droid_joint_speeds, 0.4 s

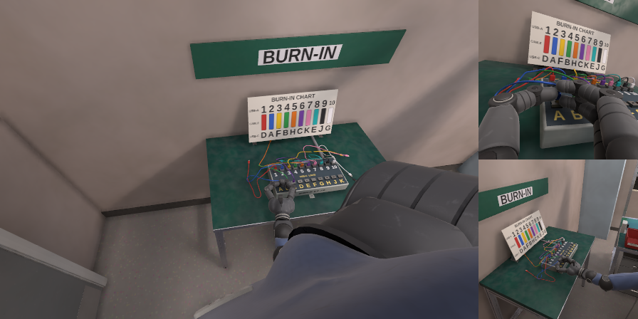R joints -31 -1 11 109 29 4 93, 483 -541 86, 77 -63 -8, -62 -78 13, 0, tips 0 -12 158, 15 6 158, -15 13 162. Torso joints 942. Base. Head -35 50. Camera 113 -49 953, 53 -37 -77, -57 -82 0

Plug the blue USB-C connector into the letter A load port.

[0.01, 0.00, 0.00, -0.01, 0.00, 0.00, 0.00, 1.00, 0.000, 0.000, 0.000, 0.000, 0.000, 0.000, 0.000, 0.000, 0.000, 0.000, 0.000, 0.000, 0.000, 0.00, 0.00]
